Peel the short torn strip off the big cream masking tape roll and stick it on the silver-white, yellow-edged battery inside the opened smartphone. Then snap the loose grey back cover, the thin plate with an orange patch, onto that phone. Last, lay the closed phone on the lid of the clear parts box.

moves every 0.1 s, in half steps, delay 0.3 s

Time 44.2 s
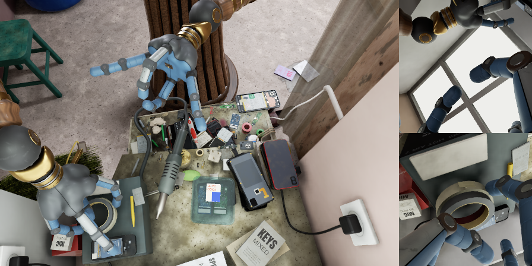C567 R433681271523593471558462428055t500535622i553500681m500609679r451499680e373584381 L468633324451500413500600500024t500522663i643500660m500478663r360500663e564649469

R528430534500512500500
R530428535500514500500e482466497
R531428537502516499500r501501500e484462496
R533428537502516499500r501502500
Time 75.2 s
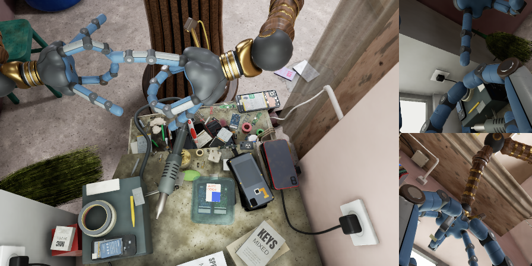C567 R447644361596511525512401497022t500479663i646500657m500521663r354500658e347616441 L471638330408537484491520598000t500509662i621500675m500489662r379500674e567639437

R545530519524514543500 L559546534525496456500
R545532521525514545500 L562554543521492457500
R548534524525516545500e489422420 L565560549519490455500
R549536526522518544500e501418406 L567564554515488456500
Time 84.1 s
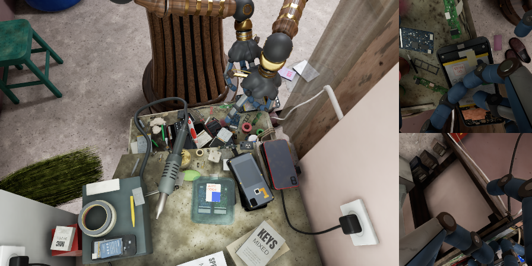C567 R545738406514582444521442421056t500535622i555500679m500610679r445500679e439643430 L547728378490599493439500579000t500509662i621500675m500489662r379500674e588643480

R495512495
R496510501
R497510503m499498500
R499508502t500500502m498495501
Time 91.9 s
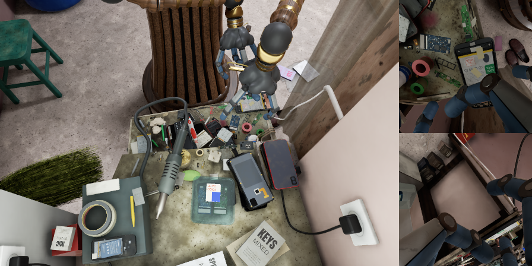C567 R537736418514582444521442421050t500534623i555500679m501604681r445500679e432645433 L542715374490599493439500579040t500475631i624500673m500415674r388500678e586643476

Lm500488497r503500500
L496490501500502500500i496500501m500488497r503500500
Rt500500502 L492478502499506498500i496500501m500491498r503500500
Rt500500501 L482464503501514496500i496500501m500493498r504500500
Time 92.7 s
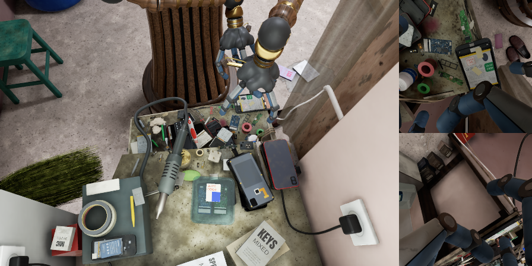C567 R537736418514582444521442421050t500535623i555500679m501604681r445500679e432645433 L539709374492599494445500584058t500467618i612500677m500389669r397500679e587643474

L469452463497544490500i496500501r505500500e512478422
Rt500500502 L476450449494544491500i496500500m500496500r505500500e522470415
Rt500500501 L483446436490546492500i497500500m500495499e530460413
L488444425488550495500i496500500m500495499e534450414
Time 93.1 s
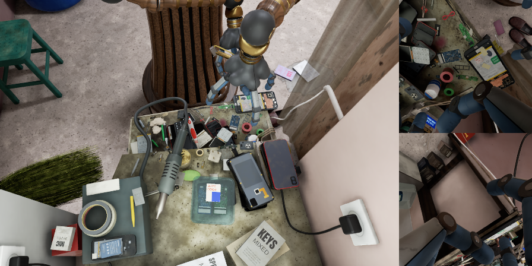C567 R537736418514582444521442421050t500535621i555500679m501604681r445500679e432645433 L531698370499600498475502597063t500467618i607500679m500384669r403500679e584642462

Rt500500499 L496446416486552495500i496500500m500495498e536444418
L503450412486552495500t500500501i495500500m500495498e535442424
L508456409487550497500t500500502i495500500m500495499e532440429
L512464408487550497500t500500503i495500500m500496499e530438434
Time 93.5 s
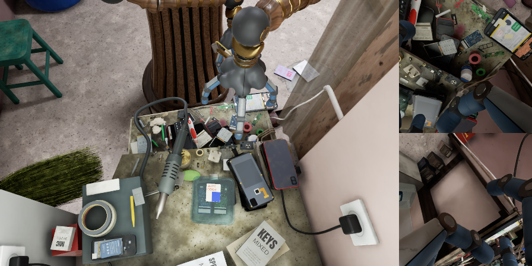C567 R538736418514582444521442421050t500535622i555500679m501604681r445500679e432645433 L528686354502600490512509599069t500466617i602500679m500378668r407500679e591633443

Rt500500502 L516476406491552498500t500499503i495500500m500496498e515448442
Rt500500501 L518488406496552499500t500500501i496500500m500495498e501454444
Rt500500499 L518504406500552500500t500500497e496448439
L521516409504552501500t500501498m500496499
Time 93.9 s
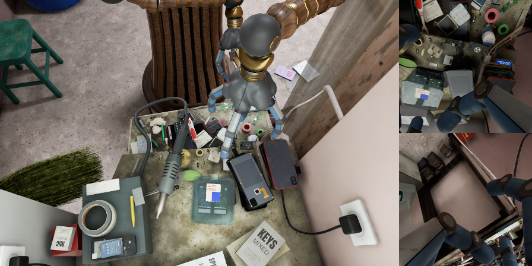C567 R537736418514582444521442421050t500535622i555500679m501604681r445500679e432645433 L529677333500598482550516585075t500466620i596500679m500372666r407500679e597620426

L523526417507548504500m500496498
L523534425508544506500t500500501m500496498
L519542441507536504500t500499501m500495497
Rt500500502 L514548461505524503500t500499503
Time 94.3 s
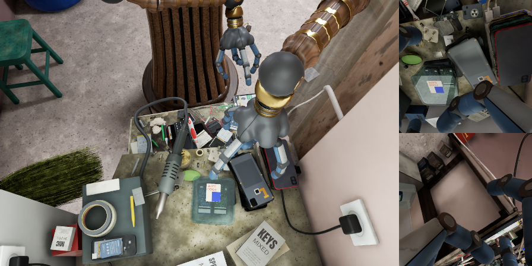C567 R537736418514582444521442421050t500535621i555500679m501604681r445500679e432645433 L533679312493599486580514559080t500466618i593500679m500366664r407500679e596608411

Rt500500501 L511546480501512502500t500500501
L507534496t500501498
Rt500500499 L505520503t500501498
L504508505
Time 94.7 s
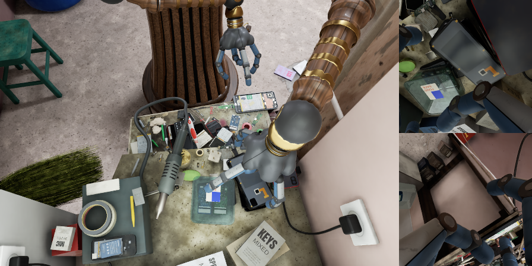C567 R537736418514582444521442421050t500535623i555500679m501604681r445500679e432645433 L535688300487599495591514538084t500466621i593500679m500362662r407500679e586600399

L501502504
L499500502500500500500t500499501
Rt500500502 Lt500499502
Rt500500501 Lt500499502
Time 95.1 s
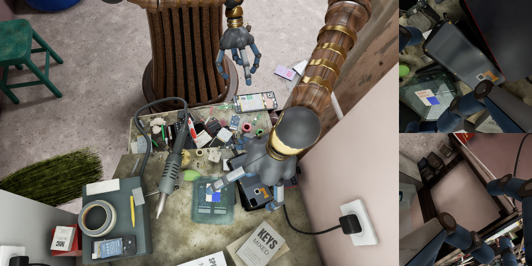C567 R538736418514582444521442421050t500535622i555500679m501604681r445500679e432645433 L537692300487599494591514538085t500467619i593500679m500362661r407500679e584601399

Rt500500499 L499500502t500500501
L499506502500498500500t500501498
L499516502500496500500t500501498
L497524503500494500500
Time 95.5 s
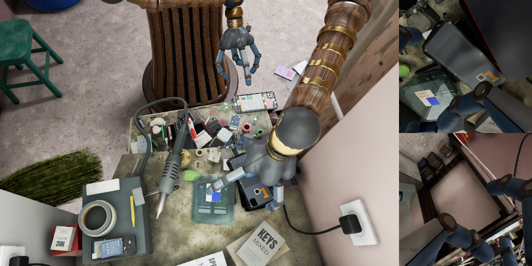C567 R537736418514582444521442421050t500535623i555500679m501604681r445500679e432645433 L536692300487599495591514538084t500466621i593500679m500362661r407500679e584601399

L497530503498492501500t500500501
Rt500500502 L497530503498492501500t500499502e487506497
Rt500500501 L499526502498494501500t500500501
L498516501498496501500t500501498
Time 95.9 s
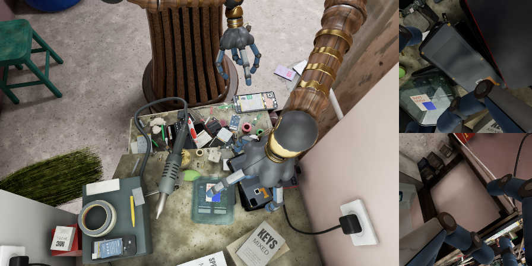C567 R537736418514582444521442421050t500535621i555500679m501604681r445500679e432645433 L536697300486599494590515541085t500467619i593500679m500362661r407500679e582603399

Rt500500499 L499508502t500501498
Lt500500498
L499496502500500500500t500499500
Lt500499501
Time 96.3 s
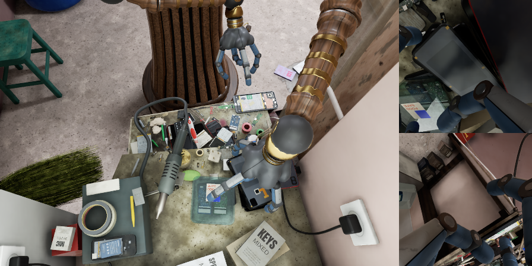C567 R537736418514582444521442421050t500535622i555500679m501604681r445500679e432645433 L536702300486599493588516544085t500467619i593500679m500362661r407500679e580604400

Rt500500502 Lt500499503
Rt500500501 Lt500500503
Rt500500499 Li493500501r508500501
Lt500501499
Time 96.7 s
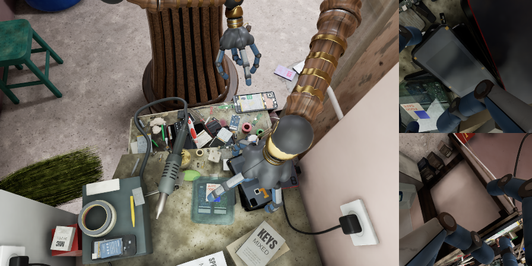C567 R537736418514582444521442421050t500535622i555500679m501604681r445500679e432645433 L536702300486599493588516545084t500466619i593500679m500362661r407500679e580604400

Lt500501499i494500500
Lt500501498i493500500r505500500
Li491500501r506500500
Rt500500502 Lt500499500i490500501r507500500
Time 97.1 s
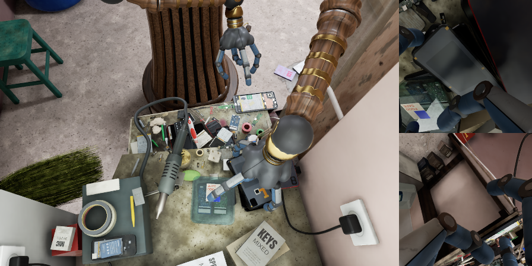C567 R537736418514582444521442421050t500535621i555500679m501604681r445500679e432645433 L536702300486599493588516544085t500466621i589500679m500362661r412500679e580604400

Rt500500501 Lt500499501i490500501r509500501
Li490500501r510500501
Rt500500499 Lt500501498
Lt500501499r510500501
hold
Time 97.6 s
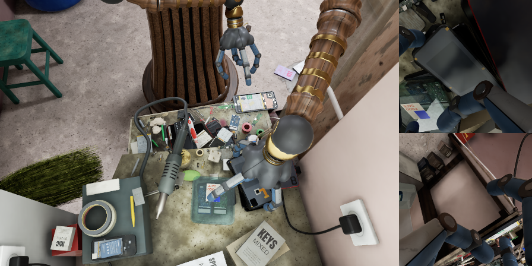C567 R537736418514582444521442421050t500535623i555500679m501604681r445500679e432645433 L536702300486599493588516545085t500466620i588500679m500362661r413500679e580604400

hold
Rt500500502
Rt500500501 L497496503
Rt500500499 L497494503
L499490502
L499484502
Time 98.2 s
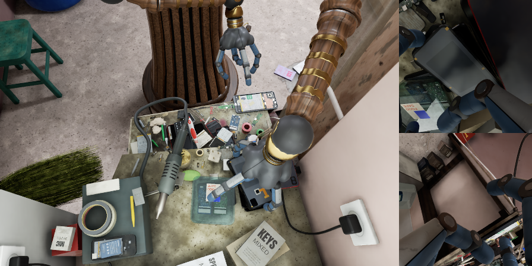C567 R537736418514582444521442421050t500535623i555500679m501604681r445500679e432645433 L536702300486599493588516545085t500467619i588500679m500362661r413500679e580604400

L499478502
L499478502
Rt500500502 L499484502
Rt500500501 L497490503
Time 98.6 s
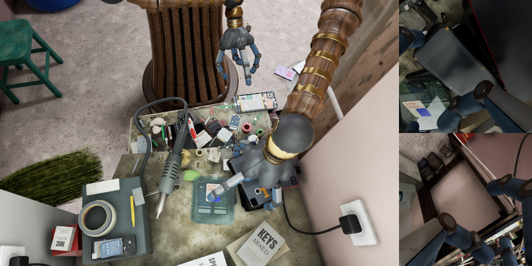C567 R537736418514582444521442421050t500535621i555500679m501604681r445500679e432645433 L536700300486599493588516545085t500467619i588500679m500362661r413500679e581604400

Rt500500499
Rt500500499
hold
R496496501 L499496502
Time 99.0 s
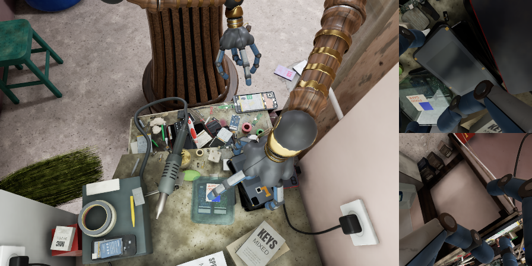C567 R537736418514582444521442421050t500535623i555500679m501604681r445500679e432645433 L536697300486599493588516545086t500467620i588500679m500362661r413500679e583604400

R491486496502502499500 L497484505
R480472489505504496500t500500502 L492470508499502502500
R466448476509504495500t500500501 L480460518492506510500
R452428468511506495500t500500499 L465458532486510516500e545522544
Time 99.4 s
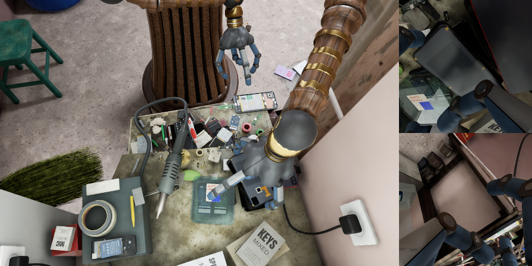C567 R537735418514582444521443421050t500535622i555500679m501604681r445500679e432645433 L536697300486599493588516545085t500467619i588500679m500362661r413500679e583604400

R444420463513508494500 L451466549482516524500
R440416463515508494500e423466440 L441476558477518529500
R438416463514508492500e420462443 L440484562476518534500
R436416464514506492500 L446486558475518538500
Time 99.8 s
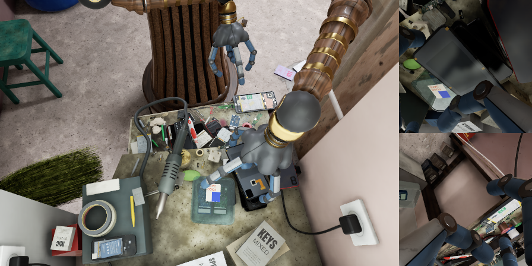C567 R529723412516585450516448416050t500535622i555500679m501604681r445500679e422642424 L531688304477596486589527538085t500467619i588500679m500362661r413500679e590606406

R436416462514506492500t500500502 L454492558476516540500
R435418460516508489500t500500501 L460494559478514541500
R435418460515508488500t500500499 L470492558483512542500e484556592
R435420458513506488500 L478490558484512542500e478548585
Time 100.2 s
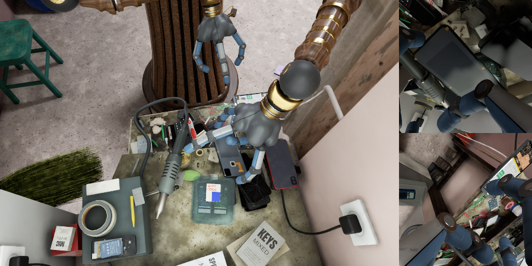C567 R516705405520589459509456410050t500535622i555500679m501604681r445500679e403634413 L518685317451583474582554518085t500467619i588500679m500362661r413500679e597620427

R434420456513506486500 L487486558487510543500e469546577
R435420453514506484500 L491480556492508546500
R437422451514506482500t500499501e400436505 L492476554499506548500
R436424449515506479500t500500502 L493472550503504547500
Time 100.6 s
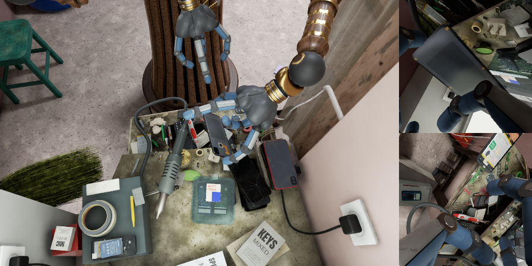C567 R502687396527591467500466406050t500535621i555500679m501604681r445500679e382623408 L511682329426560469562578502085t500467619i588500679m500362661r413500679e593634449

R438424447515506477500t500500501 L492468546504502546500
R441424444513506473500 L491466542507500548500
R446426440514506469500t500500499 L489466536511498547500e450518522
R453428436515506465500 L489464528511498547500
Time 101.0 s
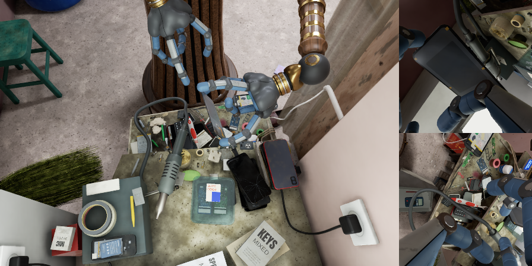C567 R488670385539589476492477403050t500534623i555500679m501604681r445500679e360610410 L509675340409530470532595499086t500467620i588500679m500362661r413500679e583643463

R463432431512506459500 L487466520513496546500
R472436429511508456500 L485466514513494546500
R482440428510508454500t500500502e468476534 L484464509514494544500
R489446430508510452500t500500501e483498529 L482460503514494544500
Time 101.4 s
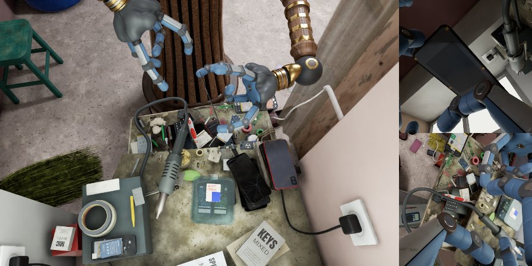C567 R478654372558579483483491402050t500535622i555500679m501604681r445500679e341595419 L507666346405499469497600506085t500467619i588500679m500362661r413500679e570648470

R500460440505510459500t500500499e501526527 L481460497514494544500
R512474451504508468500e517544518 L481460491512494542500
R529490469501504479500e527540499 L485466492510496535500
R541506483500502492500e528528480 L491476496507498525500
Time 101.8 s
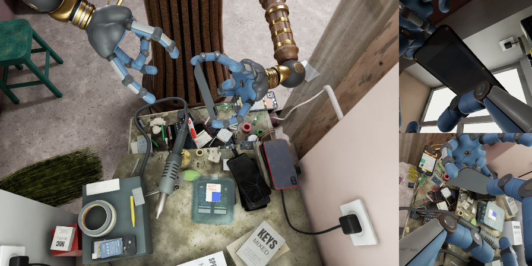C567 R474640356580557483476505403050t500535623i555500679m501604681r445500679e333590427 L503657346412471462463592516086t500467620i588500679m500362661r413500679e553651473

R545514492 L496484501504498514500
R542514495t500500502 L499492504502498506500
R531510498t500500501
R519506501
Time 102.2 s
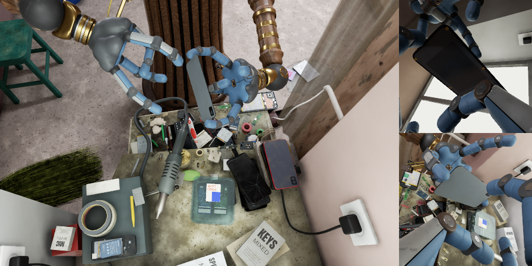C567 R481639350586547482474509404050t500535621i555500679m501604681r445500679e337597427 L500650343422455457443580521085t500467619i588500679m500362661r413500679e546652473

R511502501t500500499 L502498506
R505500503
hold
hold
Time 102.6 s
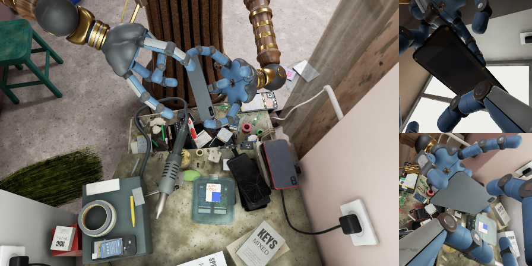C567 R486641349586547481474509404050t500535622i555500679m501604681r445500679e341600423 L500649343423454456442579521086t500467619i588500679m500362661r413500679e542652473

Rt500500502
Rt500500501
R503498503t500500499 L504496507
R505498503 L505496509
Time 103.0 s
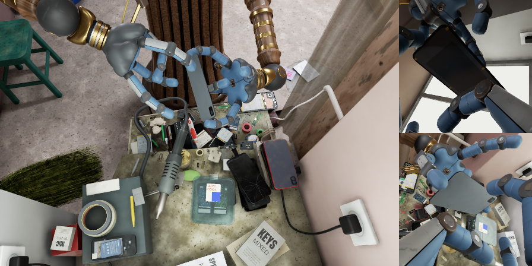C567 R486641349586547481474509404050t500535622i555500679m501604681r445500679e342600423 L500649343423454456442579521085t500467619i588500679m500362661r413500679e543652473

R505498503
L502498506
hold
Rt500500502
